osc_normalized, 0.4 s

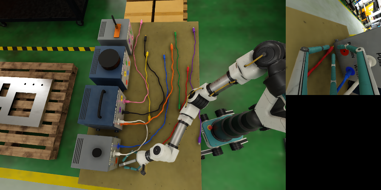R 801 29 28, 85 2 -53, 29 -86 42, 31, tips 0 -22 199, 19 11 199, -19 11 200. Base. Camera 541 16 1089, 2 -34 -94, -96 27 -12

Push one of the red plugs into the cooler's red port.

[0.001, -0.001, -0.061, 0.000, 0.000, 0.000, 0.83, 0.000, 0.050, 0.000, -0.033, -0.015, 0.000, 0.039, -0.016, 0.000, 0.000, 0.000, 0.000]
